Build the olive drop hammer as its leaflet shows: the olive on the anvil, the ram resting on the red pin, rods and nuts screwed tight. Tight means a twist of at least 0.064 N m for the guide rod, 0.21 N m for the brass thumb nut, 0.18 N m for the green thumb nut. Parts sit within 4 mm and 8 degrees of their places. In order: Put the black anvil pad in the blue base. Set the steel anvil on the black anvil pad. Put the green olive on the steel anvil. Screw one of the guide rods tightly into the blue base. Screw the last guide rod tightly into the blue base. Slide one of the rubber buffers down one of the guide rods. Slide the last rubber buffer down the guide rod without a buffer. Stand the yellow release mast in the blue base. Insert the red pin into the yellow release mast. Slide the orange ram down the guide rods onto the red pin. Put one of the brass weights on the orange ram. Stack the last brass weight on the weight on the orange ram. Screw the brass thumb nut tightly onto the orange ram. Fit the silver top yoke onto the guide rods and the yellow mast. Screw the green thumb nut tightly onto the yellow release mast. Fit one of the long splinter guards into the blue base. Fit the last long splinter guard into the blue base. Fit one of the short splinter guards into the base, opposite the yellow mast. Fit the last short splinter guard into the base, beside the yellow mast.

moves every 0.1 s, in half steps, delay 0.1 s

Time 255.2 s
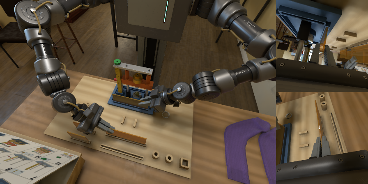C552 R478639309574564479473500404003e410563380 L507641344426564521472500404014e615569336

hold
R500498500
hold
hold
R481490518500494500500 L521482495500500500514
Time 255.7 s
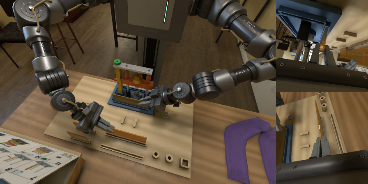C552 R478638309574564479473500404003e409562380 L507641344426564521472500404014e615569336

R460480538500488500500 L539464490499498498500
R436466562499480498500 L551444479498490494500
R421456582500474497500e432462550 L545434471498478487500e540434519
R406450593500470497500e429462559 L521430456498454472500e500412503
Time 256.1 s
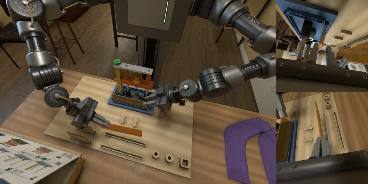C552 R470634317575564486482500402003e400556387 L514633341427566517477500403028e623561340

R401448596500468497500e433462561 L492432447500432461500e439390486
R400450594500466497500e440462561 L474432442504416453500
R398450596502466499500e451456559 L470430440510408449500
R402450598502468499500e460456555 L468438444519406450500
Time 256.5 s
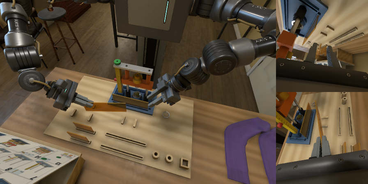C552 R451624336578563502503499400003e388548400 L513620331446583489523502403028e605537337

R409452600502468499500 L463450450526404453500
R440464610502472499500 L452472460530402459500
R481482616502478499500e465478561 L441492468536400465500
R541510601502490499500e457522557 L428512474540398474500
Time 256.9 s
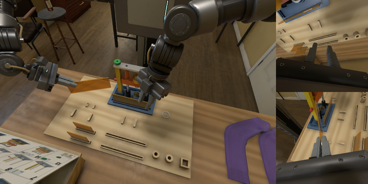C552 R436616357576563517522499402003e381540412 L506612321484597483578501437028e570524340

R586534574502502499500e465548537 L421524482543400482500e334542528
R615548556502512499500 L414530485545400491500e344554536
R624548545502518499500 L413532483543404499500e361564541
R628546537500526500500 L409536485539406507500e383588535
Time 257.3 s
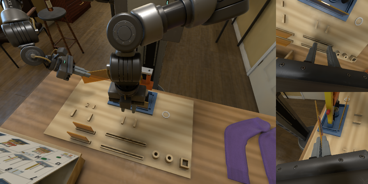C552 R453623371577562515520500402003e376550417 L490616318499600509600500502028e539535347

R628546530500534500500 L408540487536406514500e417602524
R627544521499546498500 L404552489535404519500e462598502
R618540512499552498500 L406560488532406524500e505586482
R596528504499548498500 L406564488525408529500e533582470
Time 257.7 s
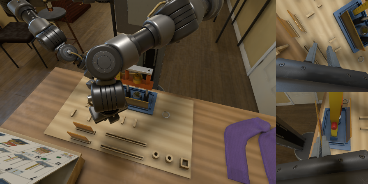C552 R478632376578563496495500400003e378562411 L471625316478594528578499563028e528553349

R566518500499538498500 L414560485519414531500e550584463
R536510499500522497500 L431544482513430525500e555570467
L450530484507448520500e553558470
R503500500500502500500 L471512491501472512500
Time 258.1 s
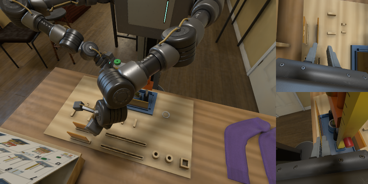C552 R490635376576562479473500404003e381568407 L455636314450584520535499594028e536567344

R500498500 L489504495
hold
hold
hold
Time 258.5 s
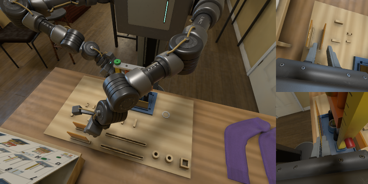C552 R490635376575562478472500404003e381568407 L453637313445582516528500596028e538569343

R500506500 L491514501
R503514500 L481530504
R501516502 L474538508
R498514501 L473534507
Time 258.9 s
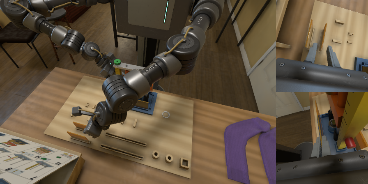C552 R490637376575562478473500404003e382570406 L451641314445582516528500596028e533572346

R496508501 L483522504
R496506501 L494510502
R497504500501500502500
R500506500501500504500
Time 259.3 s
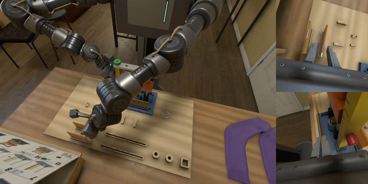C552 R489639376575562478473500404003e381571407 L448645315445582516528500596028e529574349

R501510502501500504500
R501512502
R500508500
R502504499
